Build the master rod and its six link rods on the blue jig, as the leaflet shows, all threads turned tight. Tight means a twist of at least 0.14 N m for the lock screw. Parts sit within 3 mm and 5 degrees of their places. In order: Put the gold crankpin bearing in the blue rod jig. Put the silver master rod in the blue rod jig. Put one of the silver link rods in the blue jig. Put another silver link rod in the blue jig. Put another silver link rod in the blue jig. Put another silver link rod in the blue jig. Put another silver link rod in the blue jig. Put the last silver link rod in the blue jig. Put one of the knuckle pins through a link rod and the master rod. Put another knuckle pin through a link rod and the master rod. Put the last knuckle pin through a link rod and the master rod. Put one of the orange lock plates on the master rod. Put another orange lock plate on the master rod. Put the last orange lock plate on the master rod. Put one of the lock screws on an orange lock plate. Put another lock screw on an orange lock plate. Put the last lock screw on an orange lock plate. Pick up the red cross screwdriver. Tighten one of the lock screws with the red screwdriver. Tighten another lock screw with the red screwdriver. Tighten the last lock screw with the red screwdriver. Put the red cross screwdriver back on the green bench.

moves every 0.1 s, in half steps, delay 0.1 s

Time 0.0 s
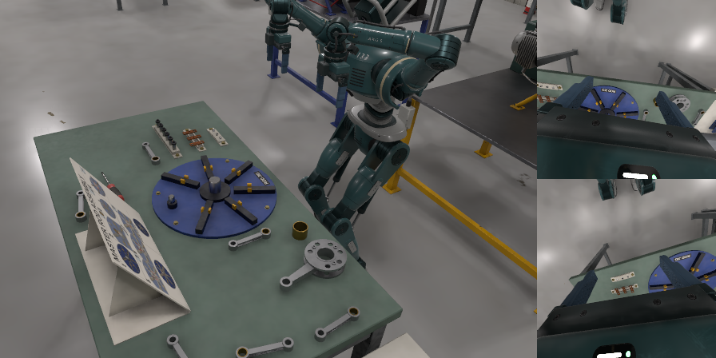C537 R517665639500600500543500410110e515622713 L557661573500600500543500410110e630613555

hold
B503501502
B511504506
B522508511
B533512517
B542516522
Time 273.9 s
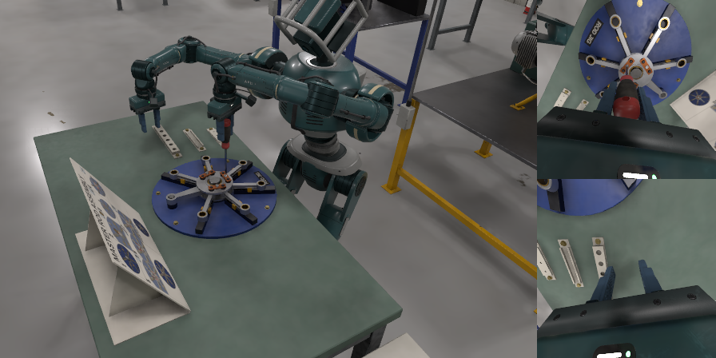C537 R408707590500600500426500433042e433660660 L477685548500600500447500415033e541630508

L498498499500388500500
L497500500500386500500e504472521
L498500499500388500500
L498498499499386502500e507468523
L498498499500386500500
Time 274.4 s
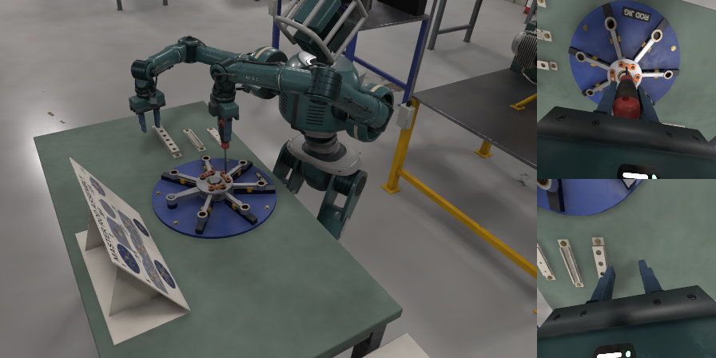C537 R408707590500600500426500433042e433660660 L476685548500600500558500418033e543622513

L500500497502386501500e507470526
L500504497500386503500
L501506498499394502500
L500510500500434500500
L500514500e498496509
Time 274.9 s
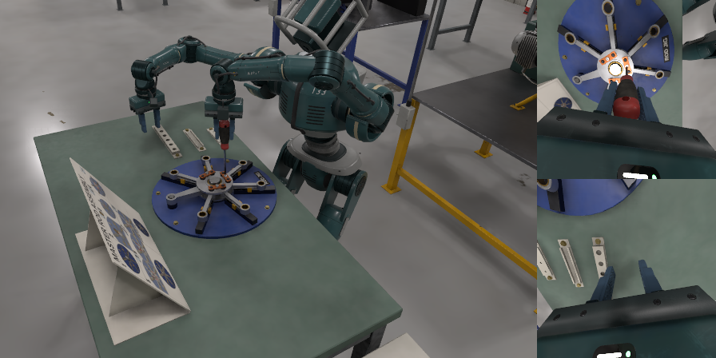C537 R408707590500600500426500433042e433660660 L476686547500600500599500510033e544615520

L500510500500498500500
L500508500500500500500
hold
L498508499500506500500
L500508500500536500500
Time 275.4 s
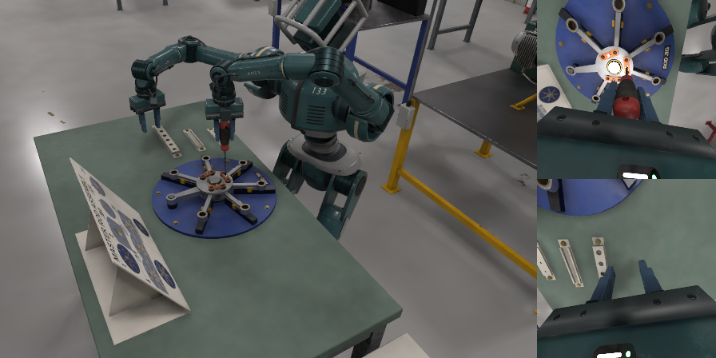C537 R408707590500600500426500433042e433660660 L476687547500600500598500521033e544614521

L500508500500568500500
L500508500500582500500e495522478
L500508500500586500500e493522479
L500508503500586500500e493524479
L500508503500580500500e493524479
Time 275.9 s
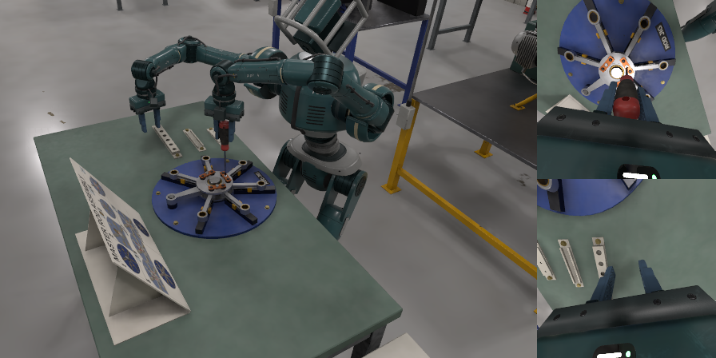C537 R408707590500600500426500433042e433660660 L476687547500600499594500466033e543618517

L500508500501552498500e496518486
L500508500501522498500
hold
hold
L502508501500532500500
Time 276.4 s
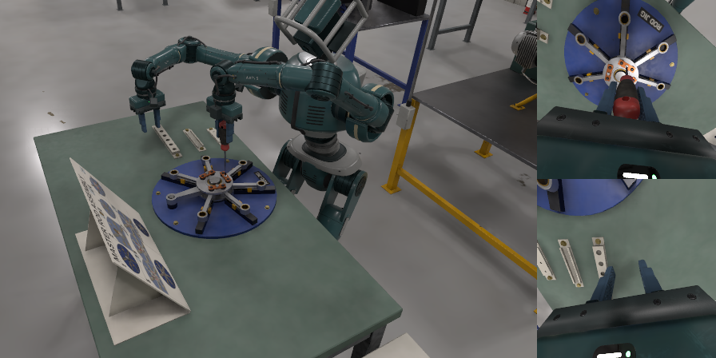C537 R408707590500600500426500433042e433660660 L476687547500600499575500434033e543621515

L502508501500562500500
L502508501501572498500e494520485
L502508501501568498500e494518488
L502508501501546498500
hold
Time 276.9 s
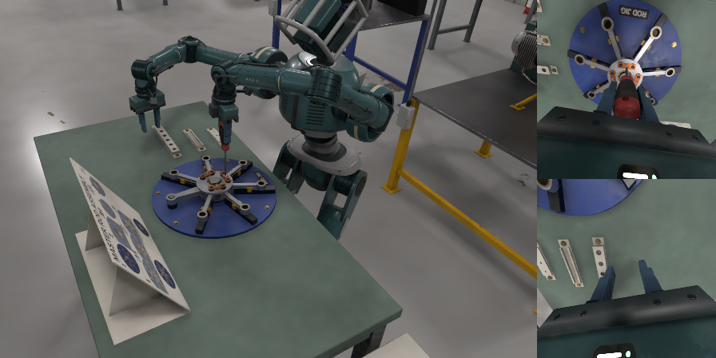C537 R408707590500600500426500433042e433660660 L476687547499600499538499408033e542624512

hold
L497498500501496498500
L497488500501484498500
L497482500502466501500
L496480499502448501500
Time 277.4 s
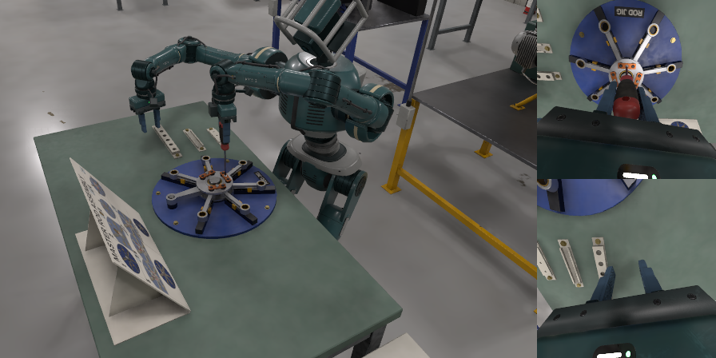C537 R408707590500600500426500433042e433660660 L476686548500600499538499407033e542624512

L477484500500424500500e491480531
L455490505500406500500e473486550
L436494510499398502500e459500562
L431498509499396502500e451520558
L452500505499398502500e464524533
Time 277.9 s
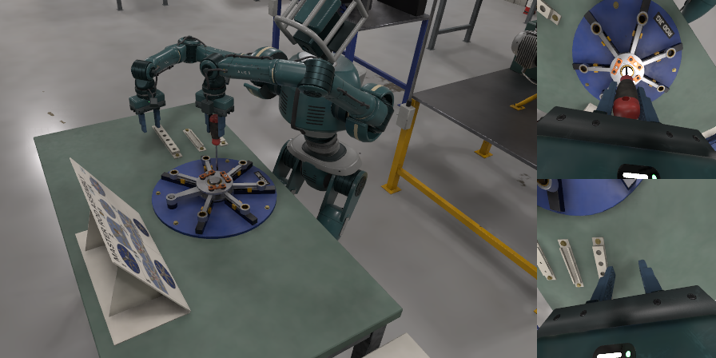C537 R408707590500600500426500433042e433660660 L467682549500600500590499457033e537621522

L479500501500398503500e481518508
L494498498500396503500e496502505
L501500498502402501500
L500502500500440500500
L500506500500480500500
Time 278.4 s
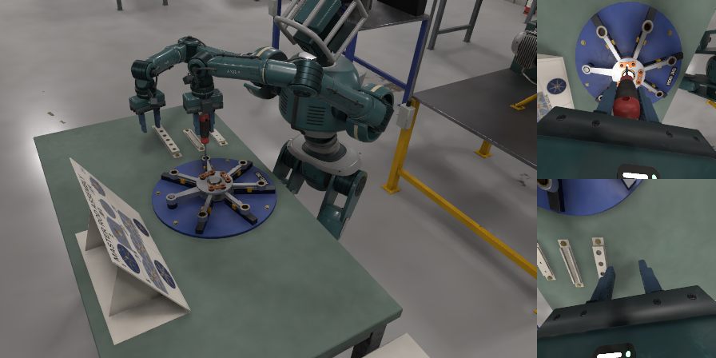C537 R408707590500600500426500433042e433660660 L461682549500600500587500550033e532624527

hold
L500500500500500500500
hold
hold
hold
L503506500
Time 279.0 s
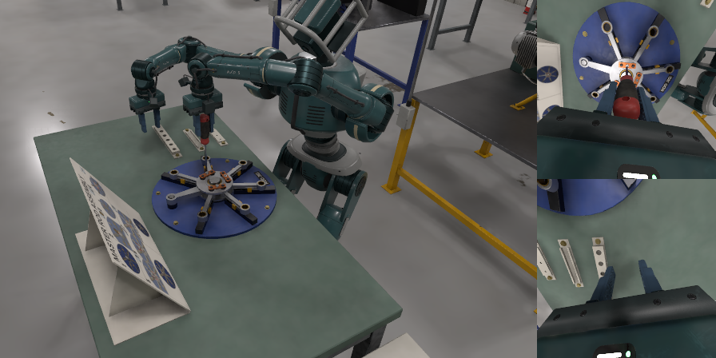C537 R408707590500600500426500433042e433660660 L460683549500600500582500558033e532624527

L504512501
L504514501
L502514501
hold
L500504500
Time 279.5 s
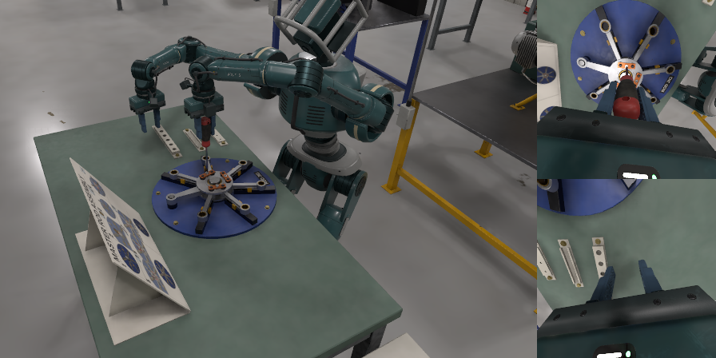C537 R408707590500600500426500433042e433660660 L461686549500600500582500558033e532625526

hold
hold
L500506500500548500500e498506493
L500508500501596498500
L500508500501614498500e495520483
L500508503501618498500e497520485
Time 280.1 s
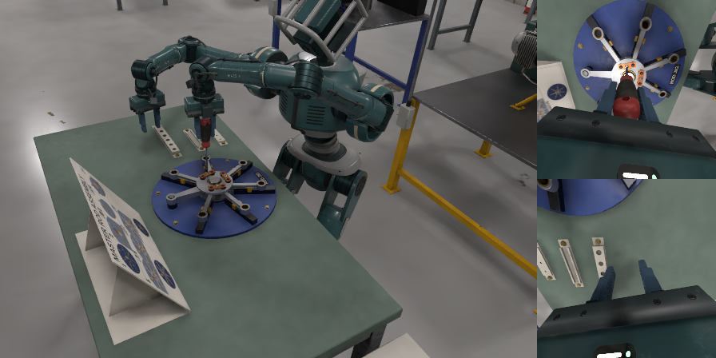C537 R408707590500600500426500433042e433660660 L461686549500600499596500527033e532626525

L502508504501618498500e494522485
L502508504500618497500e494524485
L502508504501618498500e494524485
L503508502502616497500e496522486
L503508502501618496500e494524488
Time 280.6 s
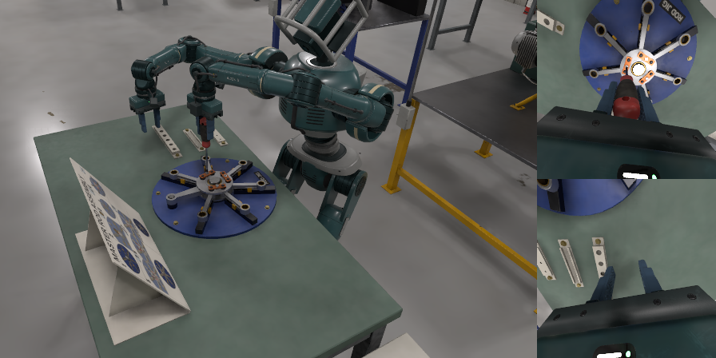C537 R408707590500600500426500433042e433660660 L461686550499600499568500426033e531631521

L503508502501618496500e494524488
L504508501501618496500e496522489
L504508501502616497500e496522489
L504508501501616496500e495524491
L504508501501616496500e495520493
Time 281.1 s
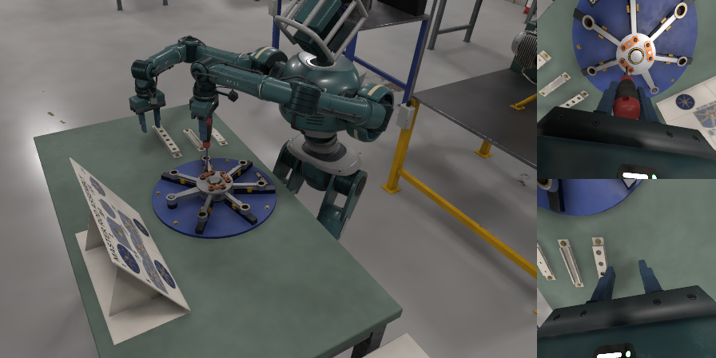C537 R408707590500600500426500433042e433660660 L461686550499600499476499403033e530635518

L503510500501616496500e495520493
L503510500501618496500e495520493
L503510500500618497500e495520493
L503510500500618497500e497518495
L501510498500616497500e495518496
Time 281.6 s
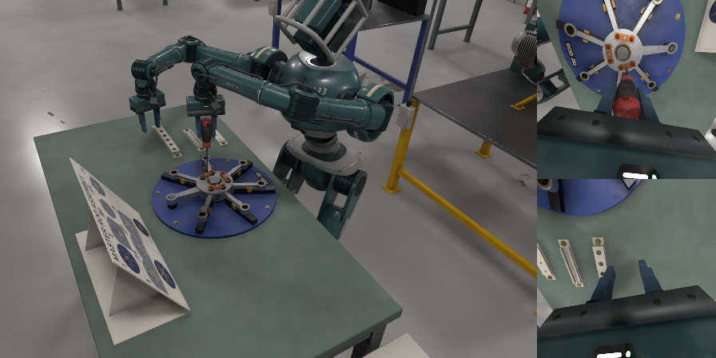C537 R408707590500600500426500433042e433660660 L462686549499600500401499487033e530640516

L501510498501618496500e494518498
L500510497500618497500e494518498
L500510500500618497500e493520499
L500510500500616497500e496516499
L498510499500608497500e494512501
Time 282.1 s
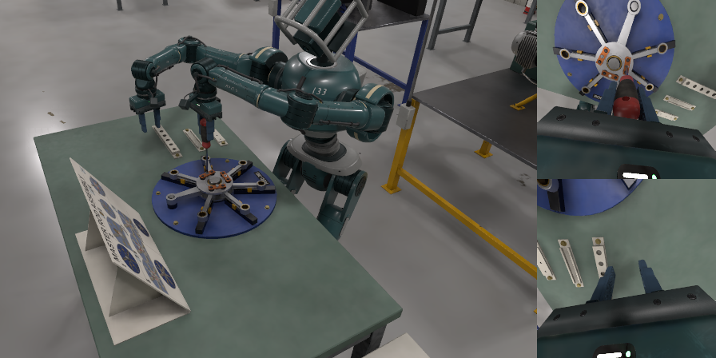C537 R408707590500600500426500433042e433660660 L462686549499600500443499582033e529643516

L500510500500568497500
L500510500500526497500
hold
hold
L500500500501490498500
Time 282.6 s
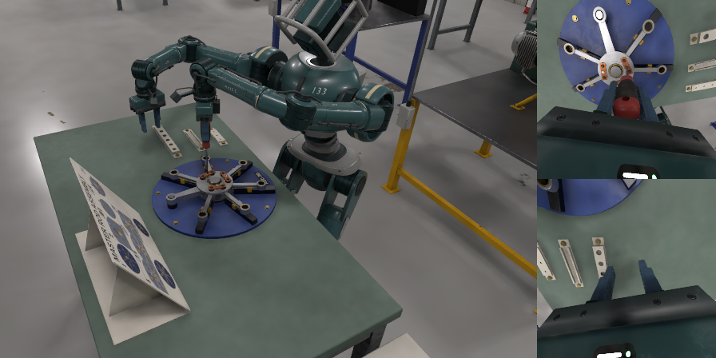C537 R408707590500600500426500433042e433660660 L462686549500600500492500600033e528644516

L500490500501476498500
L500488500500440500500
L503492500500402500500e504486501
L503498500500386500500e507484501
L500500500500386500500
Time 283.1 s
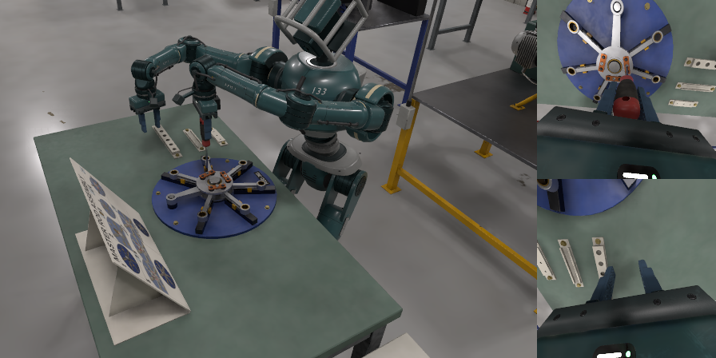C537 R408707590500600500426500433042e433660660 L462684549500600500450500587033e528643517

L502500501500384500500
L502500501499384502500e504486501
L502500501499384502500
L500498503502384501500e505484504
L499500502502384501500
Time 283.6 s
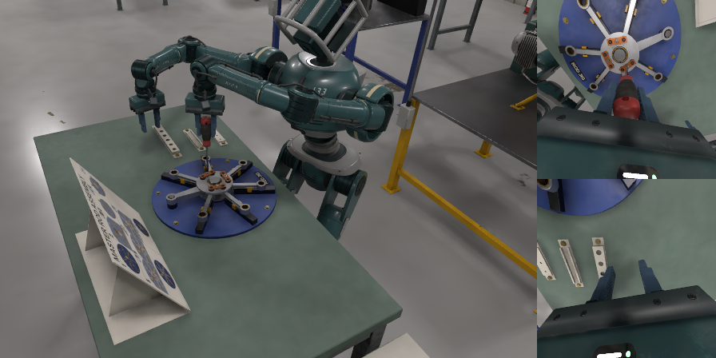C537 R408707590500600500426500433042e433660660 L462685549500600500400500496033e529639517

L500500500500384500500
L500498503500384500500e504482508
L499500502500384500500
L497500500502384501500e504482508
L498500499502384501500
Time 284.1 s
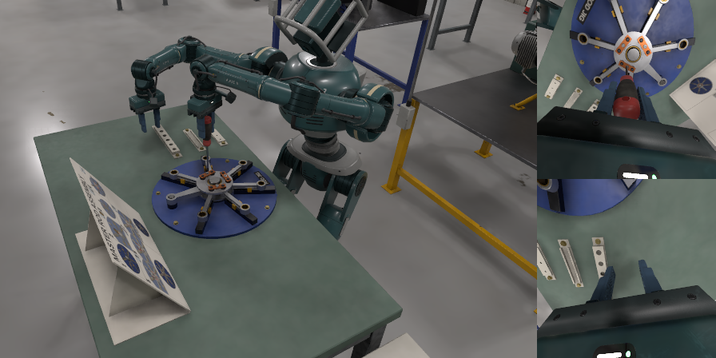C537 R408707590500600500426500433042e433660660 L462684550500600500458500409033e530635519

L498498499500382500500
L500498500500384500500e504482511
L498500499499386502500
L498500499500384503500e504480511
L498500499502384501500
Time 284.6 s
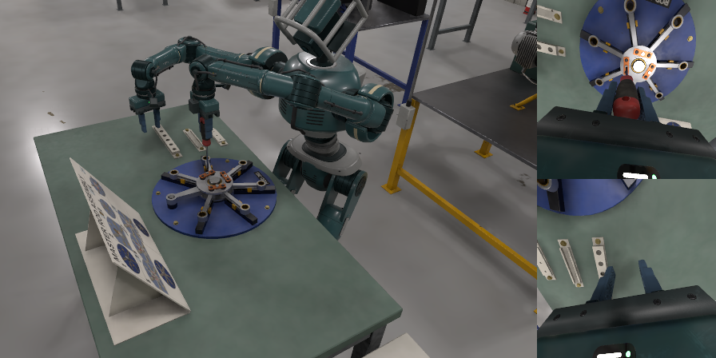C537 R408707590500600500426500433042e433660660 L461684550500600500562499421033e531631521

L498500499502384501500e504480514
L500502500500384500500
L500506500500392500500
L500512497500432500500
L501514498500484500500
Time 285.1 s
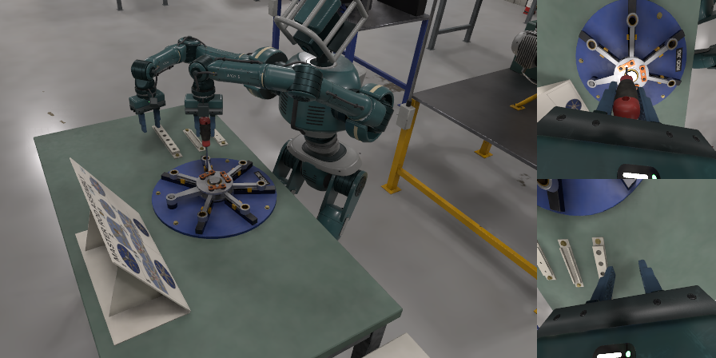C537 R408707590500600500426500433042e433660660 L461685549500600500599500517033e532627525

L502510501500546500500e499504494
L500508503500596500500e496514489
L500508503500616497500e494522485
L500510503500622497500e494524485
L502510501501622498500e495524483
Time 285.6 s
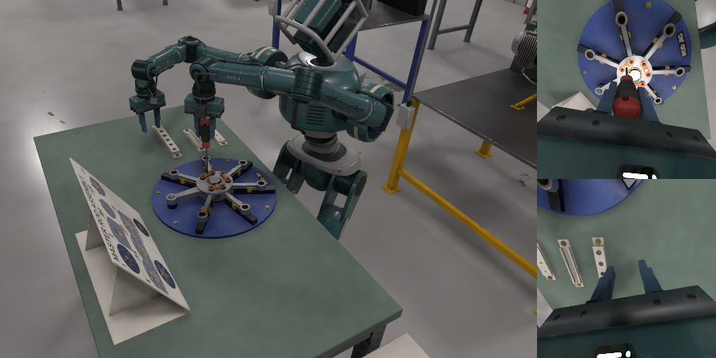C537 R408707590500600500426500433042e433660660 L461686549500600499596500471033e531628523

L503510502501620498500e497524485
L503510502500620497500e496524486
L503510502500622497500e494522488
L503510500501622496500e494524488
L503510500501622496500e493526489
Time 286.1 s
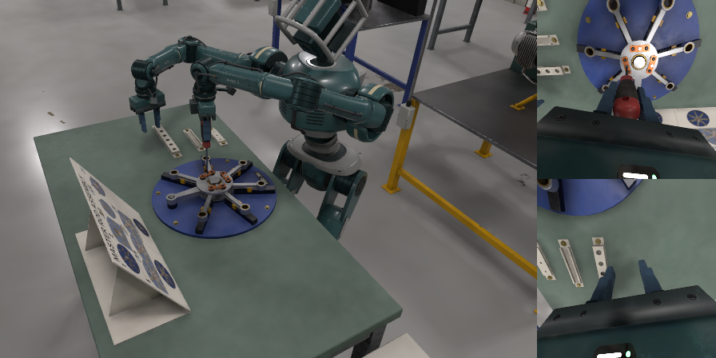C537 R408707590500600500426500433042e433660660 L461686550499600499516499401033e531633519

L503510500501622496500e495524491
L503510500500620497500e493522492
L503510500500622497500e492522494
L503510500500620497500e495522493
L503510500500620497500e494520495
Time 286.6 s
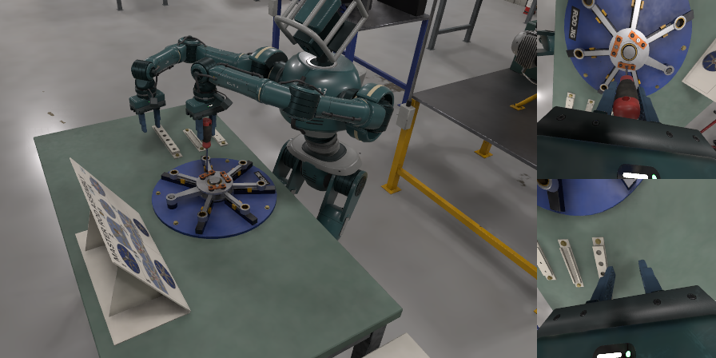C537 R408707590500600500426500433042e433660660 L462686549499600500418499443033e530638517

L501510498498620496500e495518496
L501510498498622496500e495520496
L501510498500622497500e495518496
L500510497500622497500e494518498
L500510497500622497500e494518498
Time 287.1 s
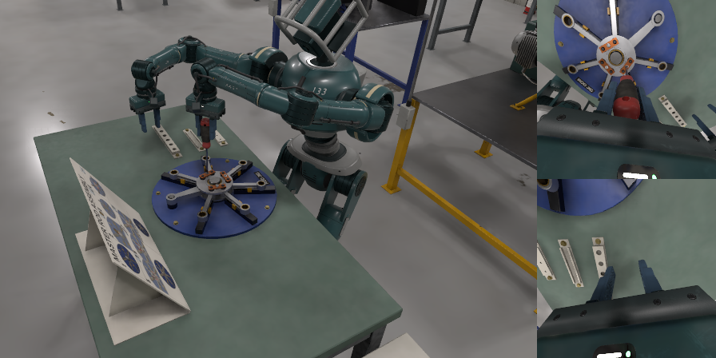C537 R408707590500600500426500433042e433660660 L462686549499600500413499548033e529642516

L498510499500620497500e494516501
L498510499498612499500e494514501
L500510500498572499500
hold
hold
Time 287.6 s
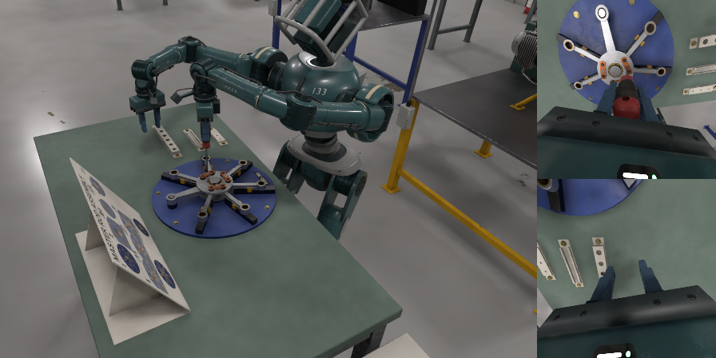C537 R408707590500600500426500433042e433660660 L462686549499600500490500599033e528644516

hold
L500498500501494498500
L500490500501478498500
L500488500500440500500
L502494501500404500500e503486502
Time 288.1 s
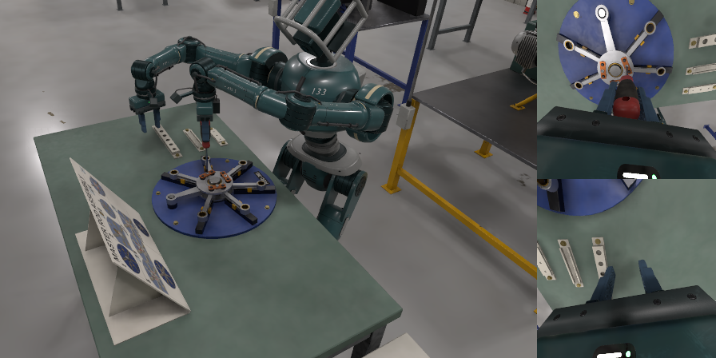C537 R408707590500600500426500433042e433661660 L461685549500600500484500599033e528644516

L503498500500388500500
L501498498500384500500
L502500501500384500500e507486501
L502500501500384500500
L502500501500384500500
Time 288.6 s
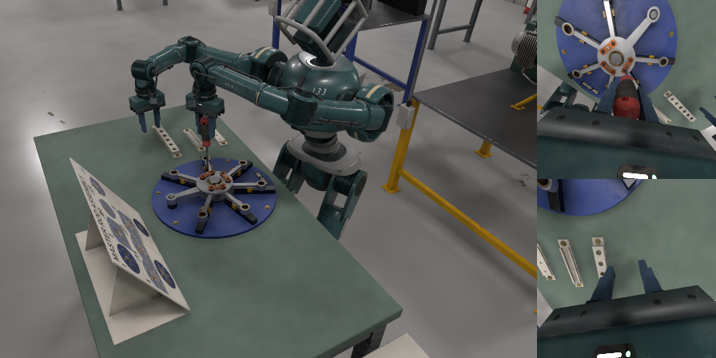C537 R408707590500600500426500433042e433660660 L462685549500600500408500539033e529641517

L499500502500382500500e505486504
L499500502499386502500
L499498502499384502500
L500498503502384501500e505484507
L500500500502384501500
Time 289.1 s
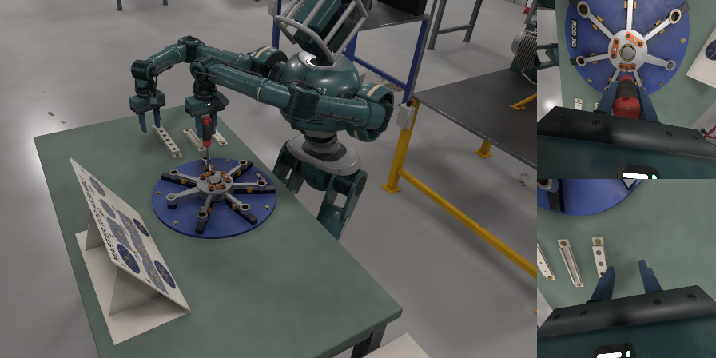C537 R408707590500600500426500433042e433660660 L462685550500600500423500436033e529637518

L498500499502384501500e504480508
L497500500500384500500
L499500502500384500500
L500500500502384501500e502484507
L498498499500384503500
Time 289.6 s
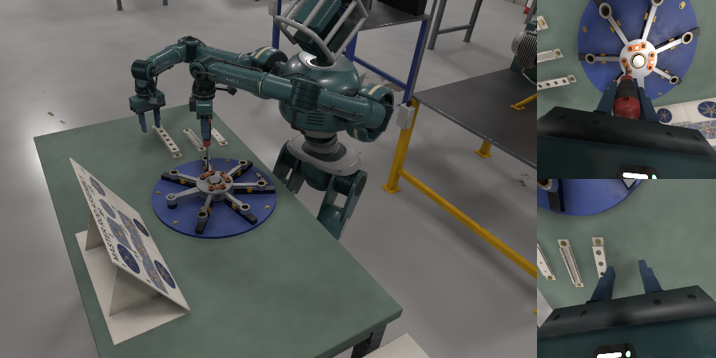C537 R408707590500600500426500433042e433660660 L462685550500600500522500403033e530633520

L498498499500384500500e504480514
L498500499500384500500
L498500499500384500500
L500502497502384501500e504480514
L500506497500392503500
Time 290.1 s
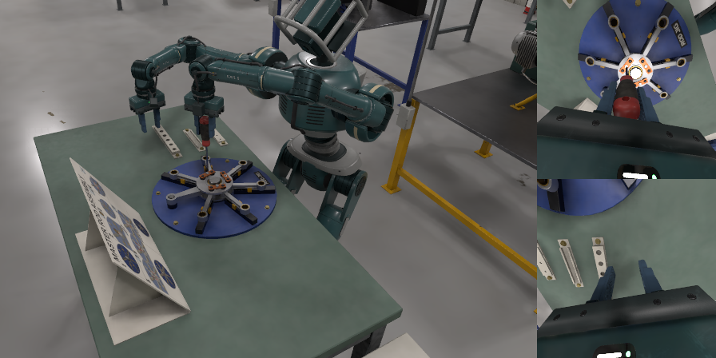C537 R408707590500600500426500433042e433660660 L461685550501600500597499476033e531628523

L500510500499432502500
L500514500500484500500
L500510500500546500500
L502508501500596500500e494518485
L500508503500616497500e494520488
